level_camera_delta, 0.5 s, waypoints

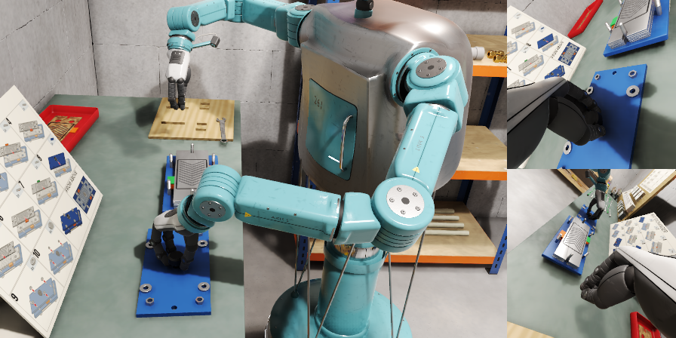R -167 504 1231, 0 100 -1, -15 0 -99, 0, tips 14 39 123, 22 48 125, 4 50 125. L -114 613 742, -1 100 0, 82 1 -57, 18, tips 15 -29 124, 24 -61 126, 5 -61 125. Base. Camera 635, 2 49 87, 100 -5 0

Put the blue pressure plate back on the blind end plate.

R500500500t500503499i500501500m500500500 L501467500500500500483t505460481i497522491m500519490 B500500500
